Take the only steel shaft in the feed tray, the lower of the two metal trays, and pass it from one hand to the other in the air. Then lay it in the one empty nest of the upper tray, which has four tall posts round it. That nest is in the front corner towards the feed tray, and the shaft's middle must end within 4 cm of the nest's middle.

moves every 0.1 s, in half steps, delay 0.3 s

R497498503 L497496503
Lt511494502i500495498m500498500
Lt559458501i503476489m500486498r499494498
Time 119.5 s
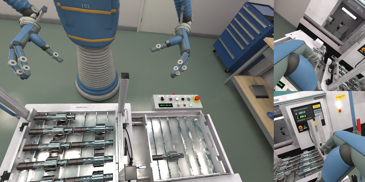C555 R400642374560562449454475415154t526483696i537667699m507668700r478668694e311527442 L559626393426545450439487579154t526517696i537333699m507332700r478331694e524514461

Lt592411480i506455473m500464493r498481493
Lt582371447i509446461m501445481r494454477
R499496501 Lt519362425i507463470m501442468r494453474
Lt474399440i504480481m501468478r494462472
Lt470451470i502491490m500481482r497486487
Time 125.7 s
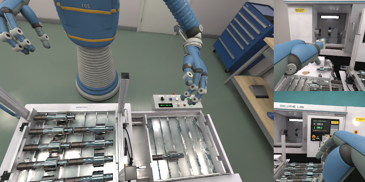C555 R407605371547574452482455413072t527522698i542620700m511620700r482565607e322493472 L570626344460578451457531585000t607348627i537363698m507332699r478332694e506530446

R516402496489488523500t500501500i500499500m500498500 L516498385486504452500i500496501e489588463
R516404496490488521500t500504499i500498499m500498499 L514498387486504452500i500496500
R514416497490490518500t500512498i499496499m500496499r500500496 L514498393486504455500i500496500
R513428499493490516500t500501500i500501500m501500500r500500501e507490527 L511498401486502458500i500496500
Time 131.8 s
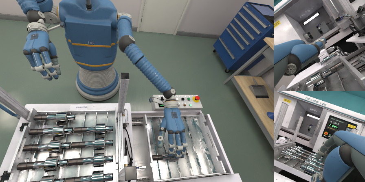C555 R414649368532580450511444418056t527533698i542615699m511616699r482565607e329556501 L580705298506581442492559581000t607348627i537349699m507332699r478331694e504636435

Rr501495499
hold
Rr501496500
Rr500497502
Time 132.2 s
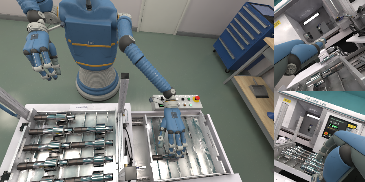C555 R413649368532580450511444418057t527533698i537615699m507616699r482560605e329556501 L580704298506581442492559581000t607348627i537349699m507332699r478331694e504636435

hold
Rr500498503
hold
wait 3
R496496504
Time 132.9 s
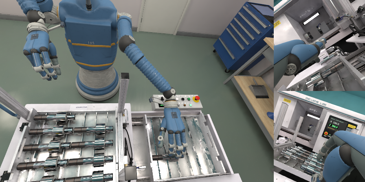C555 R413649368532580450511444418057t527533698i537615699m507616699r483553608e329556501 L580705298506581442492559581000t607348627i537349699m507332699r478331694e504636435

Re492508483
R496494504
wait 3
L499508490503500500500
R497498503 L500524477507500501500
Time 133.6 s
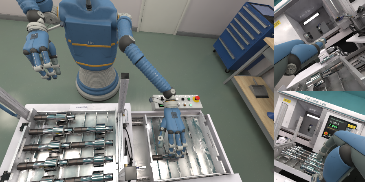C555 R413648368532580450510444418057t527533698i537615699m507616699r483553608e327556501 L580705298506581442492559581000t607348627i537349699m507332699r478331694e504636435

L503542463513500501500
L504554459516500501500
L503556466511500500500
L501554479508500500500
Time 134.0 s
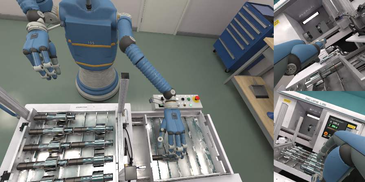C555 R413648369532580449511444418057t527533698i537615699m507616699r483553608e327556501 L580707296505583444492556582000t607348627i537349699m507332699r478331694e508640434

L500548494503500500500
L499544504503500500500
L496528524503500500500
L494512542506500500500
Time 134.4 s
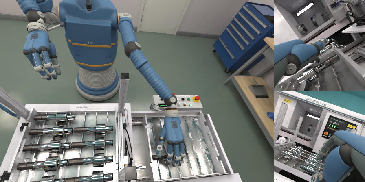C555 R413648368532580449511444418057t527533698i537615699m507616699r483553608e327556501 L580717291504588452491548587000t607348627i537349699m507332699r478331694e515647434

L491494559508500500500e459476499
L491490571511500500500i500505502r500503501
L491496576513500501500m500507501r500510503
L494502576514498503500i501508502m500512502r500513504
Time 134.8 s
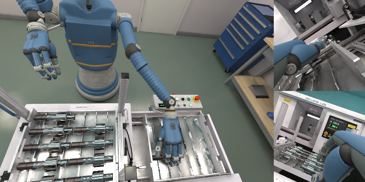C555 R413649368532580450511444418057t527533698i537615699m507616699r483553608e327556502 L580723293504589454491546588000t607348627i537345699m507331699r478329693e515648434

L496502572517498503500i501511502m500512502r500513503
L493500572517500503500i500511501m500511502r500513503
L493496569517500503500i500508501m500506501r501509502
L493492566517500503500i499500499m500498500r501502501
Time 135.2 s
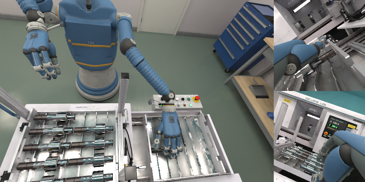C555 R413648369532580450511444418057t527533698i537615699m507616699r483553608e327556501 L579721305505591458491542590000t607348627i537348700m507333700r478331694e504639434

L493494564517500503500i499495498m500491499r501496499
L494496562514500503500i498491498m500487498r500493498
L494492554513500504500i498489498m500489498r499490497e486492503
L494490548511500503500i500495500m500499499r499491497e489492503
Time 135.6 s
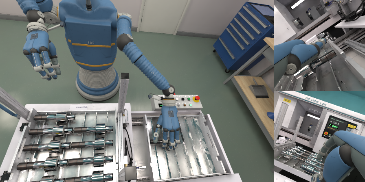C555 R413648368532580450511444418057t527533698i537615699m507616699r483553608e327556501 L578720314504593463491537593000t607348627i537354701m507338701r478336695e501633435

L493490541513500501500i501501501m500504500r499499500e489494503
L494490537510500501500i502505501m500505501r500504501e494492503
L494488534510500501500m500503501r500506502
L496486530510500501500i500502500
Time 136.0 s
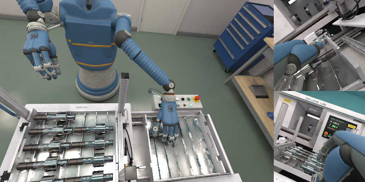C555 R413648369532580450511444418057t527533698i537615699m507616699r483553608e327556501 L577720325503595469491531595000t607348627i535343698m507326699r478326692e497629436

L496474513510500501500
L500458494510500501500
L507438473510498501500i500503501m500501500r500501500
L514424463513498501500i500502501
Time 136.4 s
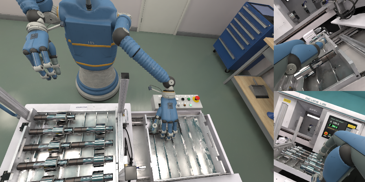C555 R413648369532580450511444418057t527533698i537615699m507616699r483553608e327556501 L576719331503596474490526596000t607348627i537348699m507332700r478331693e494626437

L524424456517494503500i500501500
L534430455520492503500i500499500
L537442460518490501500
L534454466514492500500
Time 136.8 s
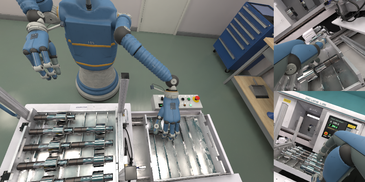C555 R413648369532580450511444418057t527533698i537615699m507616699r483553608e327556501 L577711328502598481489519598000t607348627i537349700m507332700r478331694e497624438

L521468479508494500500
L511480489
hold
hold
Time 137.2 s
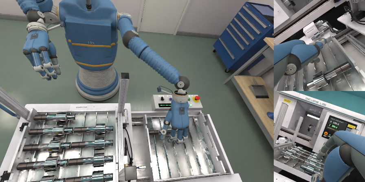C555 R413648368532580449511444418057t527533698i537615699m507616699r483553608e327556501 L584701321501600496484504599000t607348627i537348700m507332700r478331693e512630437

hold
hold
Lt503504503
Lt518534523i501496500m501500500r500513502
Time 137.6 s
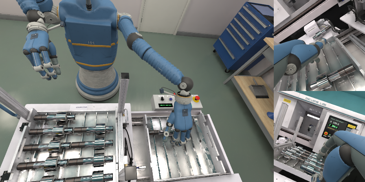C555 R413648369532580450511444418057t527533698i537615699m507616699r483553608e327556501 L585699320500600498483502598000t607348627i537348700m507332700r478331693e516631438

Lt509583553i503492500m502500500r500559494
Lt466626567i504492501m503500500r502598453
Lt410635547i504490499m503500500r504585421
Lt412594519i502493499r503543428
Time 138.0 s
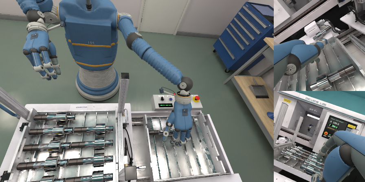C555 R413648369532580450511444418057t527533698i537615699m507616699r483553608e327556501 L585699320500600497483503598000t612355633i537347700m507332700r478334694e516631438

Lt452541501r502507459
Lt487516496r501500486
Lt493505498r500500493
Lt492493500i500508501m500508500
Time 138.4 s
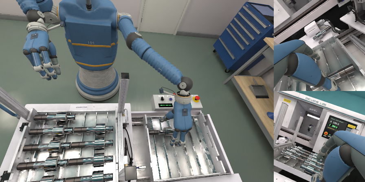C555 R413648369532580450511444418057t527533698i537615699m507616699r483553608e327556501 L585699320501600497483503598143t546502701i541334699m511332700r481436623e516631438

Lt494486501i500511500m500512500r500500498
Lm500512500
Lm500512500
Li501507499m500512500
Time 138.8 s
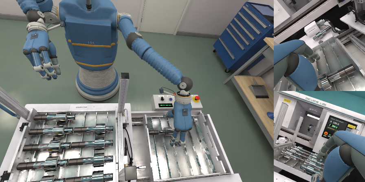C555 R413648369532580450511444418057t527533698i537615699m507616699r483553608e327556501 L585699320501600497483503598154t528516697i541337700m511334700r482436607e516631438

Lt500505499i500512500m500512500
Lt500514497i500513500m500512500
Li500512500m500512500
Li500512500m500512500
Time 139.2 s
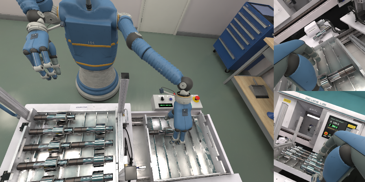C555 R413648369532580450511444418057t527533698i537615699m507616699r483553608e327556501 L585699320500600497483503598125t527500700i541348700m511350700r482436607e516631438

Li500512500m500512500
Lt500494501i500501500m500501500
Lt500482503i500503500m500503499r500499497
Lt500491501i500504500m500503500r500499500
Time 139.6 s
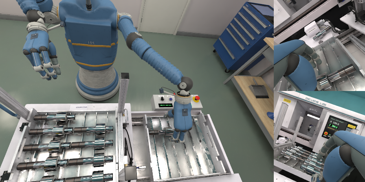C555 R413648369532580450511444418057t527533698i537615699m507616699r483553608e327556501 L585699320500600497483503598122t526514697i542365700m511366700r482436607e516631438

Lt500490499i500505500r500500501
Lt500495498i500504500
Lt500492499
Lt500488500
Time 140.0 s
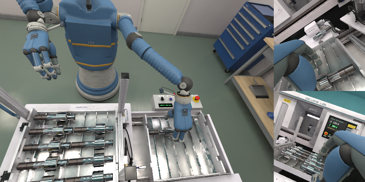C555 R413648369532580450511444418057t527533698i537615699m507616699r483553608e327556501 L585699320500600497483503598104t526501700i541371700m511371699r482435605e516631438

Lt500486500
Lt500487500
Lt500495500m500501500
Lt500489500i500506500m500506499r500500497
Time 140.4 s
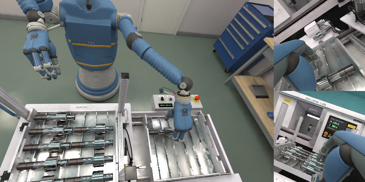C555 R413648369532580450511444418057t527533698i537615699m507616699r483553608e327556501 L585699320500600497483503598092t527493698i541375700m511374700r482435607e516631438

Lt500497500i501500500m501500500r500500499
Lt500499500i500499500m500499500
Lt500499500r500500501
Lm500499500r500500501
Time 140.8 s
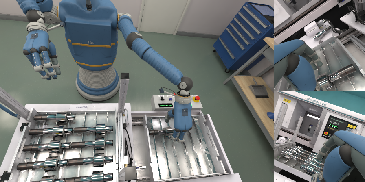C555 R413648369532580450511444418057t527533698i537615699m507616699r483553608e327556501 L585699320500600497483503598075t527478698i541377700m511377699r482435606e516631438

Lt500498500
hold
hold
Li496499500m496499500r499502503
hold
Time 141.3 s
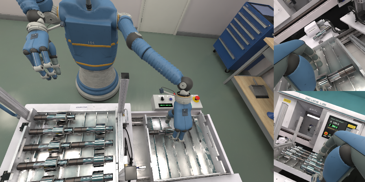C555 R413648369532580450511444418057t527533698i537615699m507616699r483553608e327556501 L585699320500600497483503598075t527476698i541375700m511375700r482435606e516631438

Lr500502503
Lm499500500r500502503
Li499500500r500502503
Lr500502503
Lr500502503
Lr501502503
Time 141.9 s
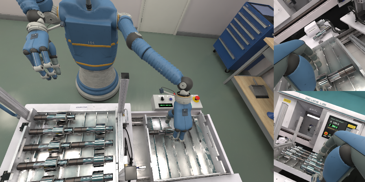C555 R413648369532580450511444418057t527533698i537615699m507616699r483553608e327556501 L585699320501600497483503598076t527476698i537374700m507374700r481439611e516631438

Lr501502503
Lr500502503
Lr500502503
Lr500502503
Lr500502503
L496498504r500502503
L497508503r500501503
L497522503r500501503
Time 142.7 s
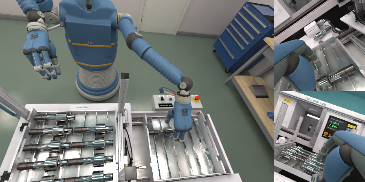C555 R413648369532580450511444418057t527533698i537615699m507616699r483553608e327556501 L585699320500600497483503598076t527476698i537374700m507374700r482444619e516631438

L500538503r500501503
L499546504r500501503
L499544504r501501503
L497538503r501501503
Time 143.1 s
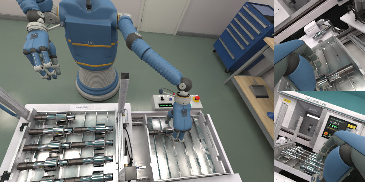C555 R413648369532580450511444418057t527533698i537615699m507616699r483553608e327556501 L585701319500600497483503598076t527476698i537374700m507374700r482445623e516632437

L497534503r500501503
L497534503r500501503
L499532504r500501503
L499528504r500501504
